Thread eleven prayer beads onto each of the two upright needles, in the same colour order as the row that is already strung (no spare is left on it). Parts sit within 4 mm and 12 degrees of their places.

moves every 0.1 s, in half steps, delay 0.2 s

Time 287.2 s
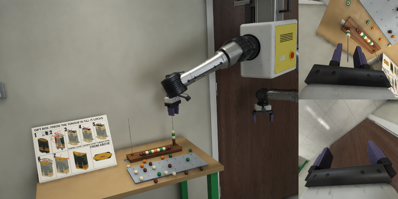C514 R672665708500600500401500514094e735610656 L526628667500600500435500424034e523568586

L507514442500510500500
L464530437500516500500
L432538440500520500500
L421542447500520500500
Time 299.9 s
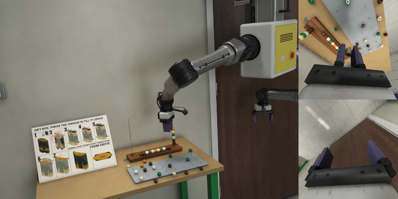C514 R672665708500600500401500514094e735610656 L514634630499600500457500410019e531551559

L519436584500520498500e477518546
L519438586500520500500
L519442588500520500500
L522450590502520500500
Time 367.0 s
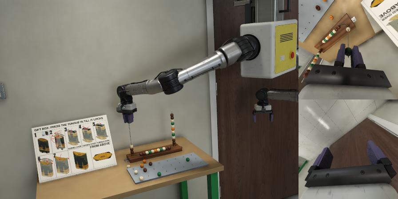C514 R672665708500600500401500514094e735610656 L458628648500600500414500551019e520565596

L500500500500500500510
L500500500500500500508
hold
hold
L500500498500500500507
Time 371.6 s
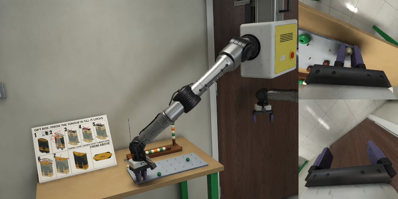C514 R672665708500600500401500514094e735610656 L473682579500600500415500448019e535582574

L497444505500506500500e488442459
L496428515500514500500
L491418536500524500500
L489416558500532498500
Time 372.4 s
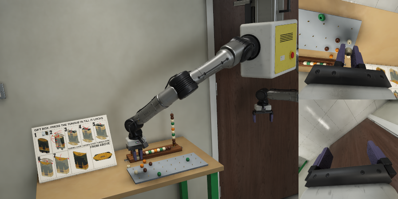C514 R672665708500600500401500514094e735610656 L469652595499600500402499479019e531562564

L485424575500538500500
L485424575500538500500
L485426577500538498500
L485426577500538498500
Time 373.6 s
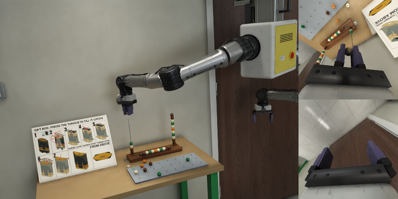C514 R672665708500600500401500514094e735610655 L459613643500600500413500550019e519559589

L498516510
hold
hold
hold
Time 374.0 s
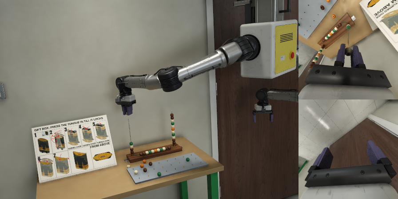C514 R672665708500600500401500514094e735610656 L458616647500600500414500551019e519561593

L500514500
L500526502
L502530502
L500524500
L500524500
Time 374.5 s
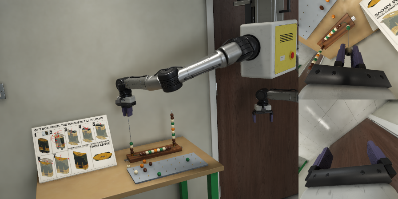C514 R672665708500600500401500514094e735610656 L458619648500600500414500551019e519562594

L500528500
L500532500
L500530500
L500520500
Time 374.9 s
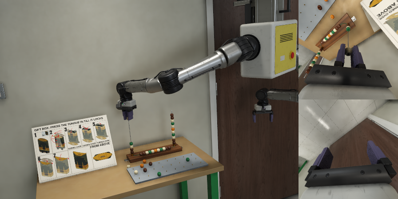C514 R672665708500600500401500514094e735610656 L458625647500600500414500551019e520565596

hold
L500500500
hold
L500498500500500500508
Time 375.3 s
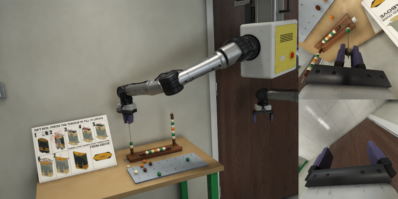C514 R672665708500600500401500514094e735610656 L458628648500600500414500551019e520566596

hold
L500500500
hold
L500500498500500500507
L492500487
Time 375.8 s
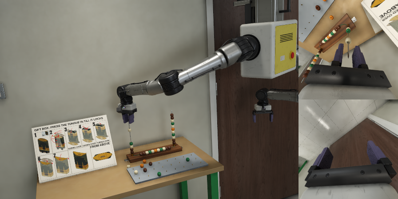C514 R672665708500600500401500514094e735610656 L458628648500600500414500551027e520566596

L482498472
L470496452500496500500
L462498435500490500500
L470518426500480500500
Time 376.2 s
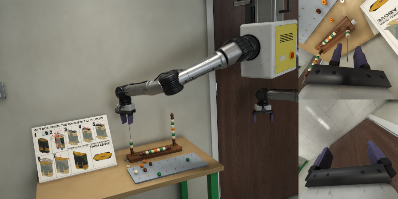C514 R672665708500600500401500514094e735610656 L454628640500600500413500549034e520565595

L489542429500470500500
L521568454500466500500
L550584482500466502500e517524463
L565592502500466502500
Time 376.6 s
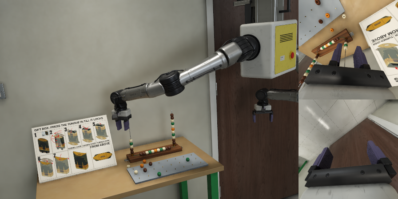C514 R672666707500600500401500514094e735610656 L453636628500600500405500532034e522567590

L568590506500466500500
L566592508500466500500
L562590509500466500500
L554586508500470500500
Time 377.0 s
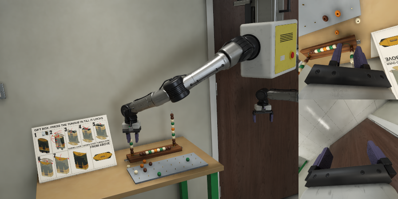C514 R672666708500600500401500514094e735610656 L467655629500600500400500508034e526574585

L542576508500474500500
L525560504500484500500
L512542502
L504520499
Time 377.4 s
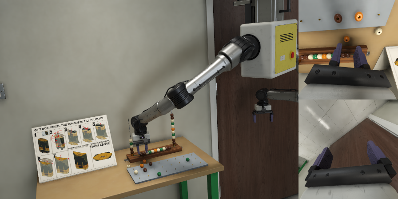C514 R672665708500600500401500514094e735610656 L476672631500600500401500489034e530582587

hold
hold
hold
L500510500
L498522500
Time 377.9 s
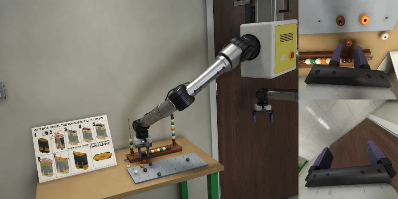C514 R672665708500600500401500514094e735610656 L476674631500600500401500489034e531584588

L498534500
L498540502500500500482
L498538500
L500528500
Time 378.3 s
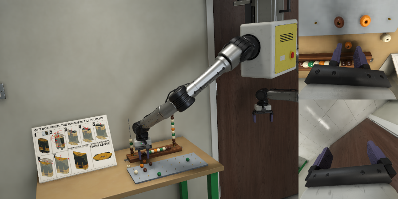C514 R672665708500600500401500514094e735610656 L476679631500600500401500489034e532588594

L500514500
hold
hold
L500500500
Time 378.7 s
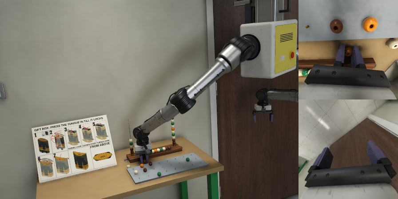C514 R672665708500600500401500514094e735610656 L476684631500600500401500489019e533590597

L500500500500500500496
L500498500
L500486500
L500468500
L498444498500506500500
L496422501502512500500e478450449
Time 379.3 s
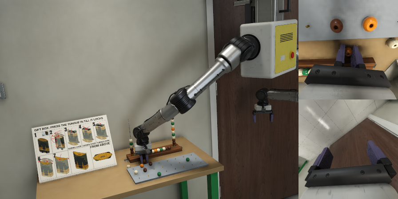C514 R672665708500600500401500514094e735610656 L476682631500600500401500489019e532588594

L493404505502520498500
L489394510500526498500
L488390512500530498500
L488390512500530500500
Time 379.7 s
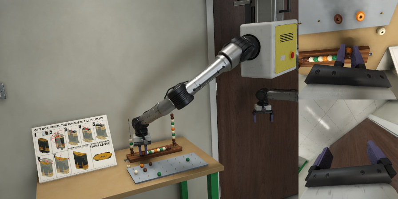C514 R672666708500600500401500514094e735610656 L475665632500600500400500500019e528577584

L488390512500528500500
L486388514500528500500
L484390517500530498500
L481392519500530498500
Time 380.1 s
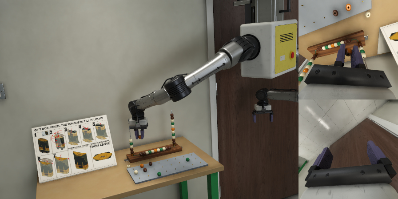C514 R672665708500600500401500514094e735610656 L472639634499600500403499524019e525566578

L475396524500528500500
L467404533500528500500
L456438545500524500500
L451474550500516500500e477498574
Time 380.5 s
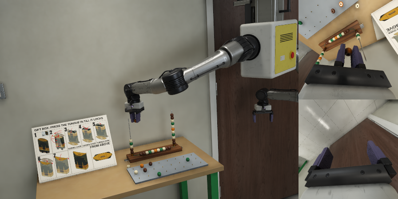C514 R672665708500600500401500514094e735610656 L468619638499600500409500542019e522560580

L462506540500508500500e485504563
L477520522
L491520507
hold
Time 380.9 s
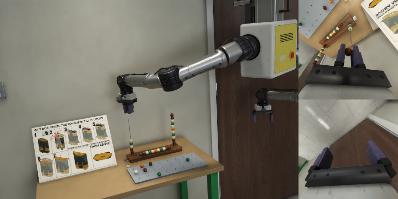C514 R672665708500600500401500514094e735610655 L459614647500600500414500551019e519561593

hold
hold
L500512498
L500524498
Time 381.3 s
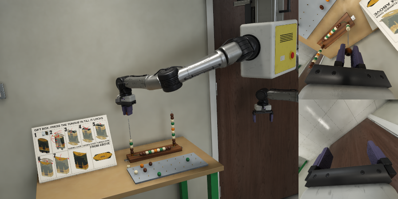C514 R672665708500600500401500514094e735610656 L458616648500600500414500551019e519561593

L500528498
L500526500
L500526500
L500528500
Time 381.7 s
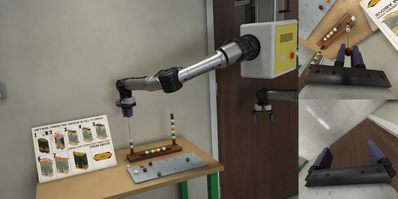C514 R672665708500600500401500514094e735610656 L458621647500600500414500551019e519563594

L500530500
L500530500
L500520500
hold
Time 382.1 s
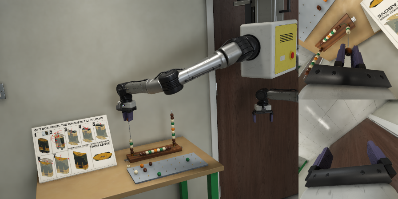C514 R672665708500600500401500514094e735610656 L458627647500600500414500551019e520566596

hold
hold
L500500500500500500510
L500500500500500500508
hold
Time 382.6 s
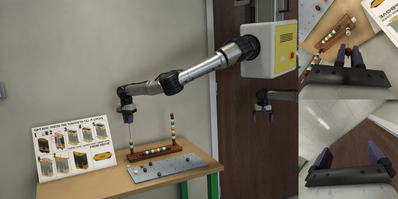C514 R672665708500600500401500514094e735610656 L458628647500600500414500551019e520566596

hold
hold
hold
L495500495500500500507
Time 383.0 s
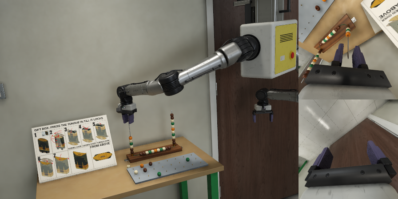C514 R672665708500600500401500514094e735610656 L458628647500600500414500551027e520566596

L489498481
L478496463
L467496442
L474498425
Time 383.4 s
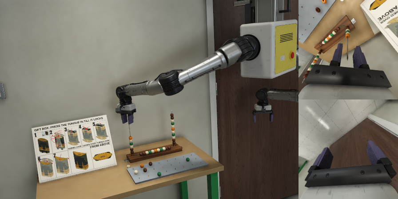C514 R672665708500600500401500514094e735610656 L455628642500600500414500551034e520566595

L498502407
L518508394
L532512394
L537514397
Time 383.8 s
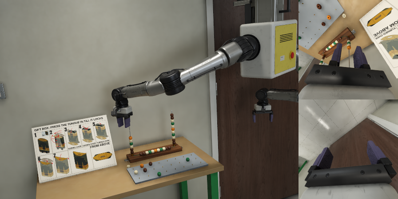C514 R672665708500600500401500514094e735610656 L455628625500600500414500551034e522563583

L537516399
L536524407
L530532421
L522536444
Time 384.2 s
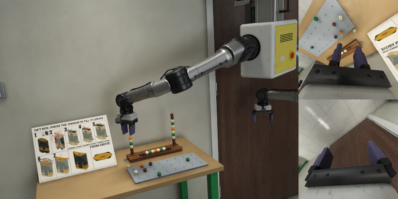C514 R672666707500600500401500514094e735610656 L464633602500600500414500551034e529557565

L513534468
L506526487
hold
hold
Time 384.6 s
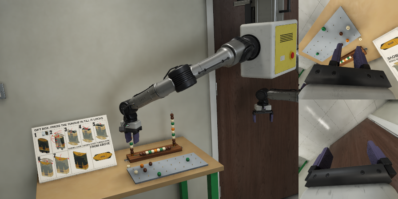C514 R672665708500600500401500514094e735610656 L466639596500600500414500551034e531556561

L500500500
hold
R500504500 L500504500
R500514500e500512500 L500514500e496508503
R500526500e500528500 L500528500e496522503
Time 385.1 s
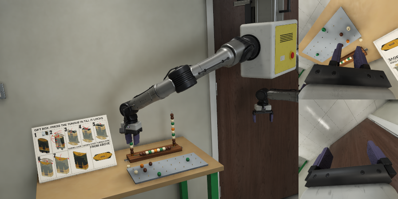C514 R672666708500600500401500514094e735610656 L466640596500600500414500551034e531556561

R500540500e500540500 L500540500e498538500
R500550500e500544502 L500550500e500548502
R500554500e500544502 L500554500e501552504
R500546502e500542500 L500546500e500546502
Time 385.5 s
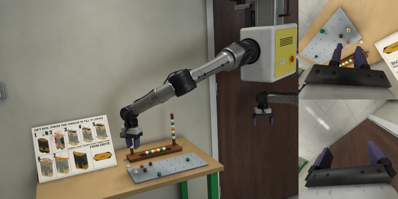C514 R672675708500600500401500514094e735618656 L466649596500600500414500551034e530563562

R500542500e500542500 L500542500e500542500
R500540498e500542500 L500540500e500540500
R500542500e500542500 L500542500e500542500
R500542500e500542500 L500540500e500540500
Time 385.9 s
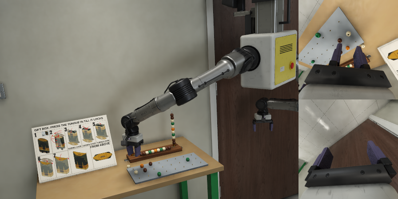C514 R672684708500600500401500514094e735627656 L466658596500600500414500551034e530573562

R500542500e500542500 L500542500e500542500
R500540500e500542500 L500540500e500542500
R500540500e500542500 L500542498e500542500
R500536500e500542500 L500536500e500538498
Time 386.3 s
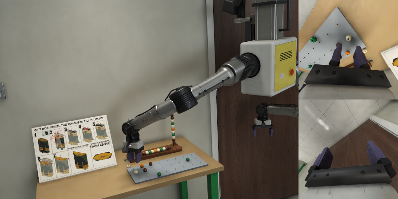C514 R672692708500600500401500514094e735635656 L466666596500600500414500551034e530582562

R500524500e502536498 L500524500e499530496
R500510500e502520498
hold
hold
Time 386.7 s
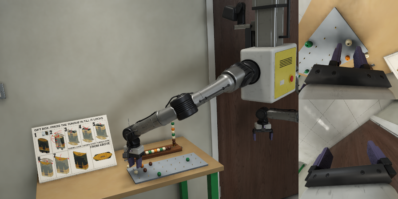C514 R672698708500600500401500514094e735643656 L466672596500600500414500551034e530588561

hold
hold
L500512500
L500524500
L500536502
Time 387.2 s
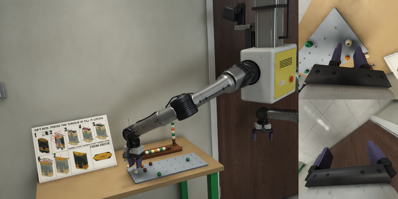C514 R672698708500600500401500514094e735642656 L466672596500600500414500551034e530588562

L500542500500500498482
L500540500
L500528500
L500514500
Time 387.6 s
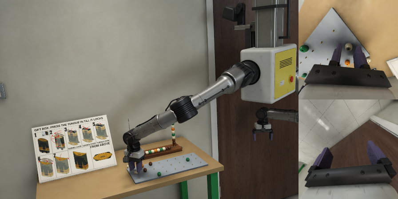C514 R672698708500600500401500514094e735642656 L466680596501600500414501551034e530594565

hold
L500502500
hold
L500502500500500500496
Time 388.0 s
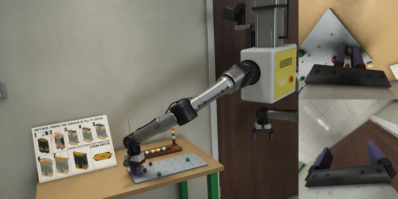C514 R672698708500600500401500514094e735642656 L466682596501600500414501551019e530595566

L500500500
L500486500
L500470502
L497446505
L496426511
R500500500 L496412527
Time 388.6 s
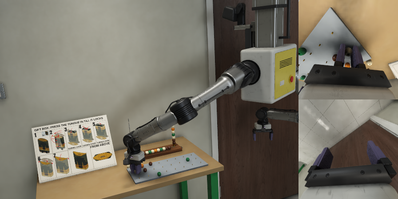C514 R672698708500600500401500514094e735642656 L466678596501600500414501551019e530591564

L495408545500500500500
L492408556
L491408558
L493410558
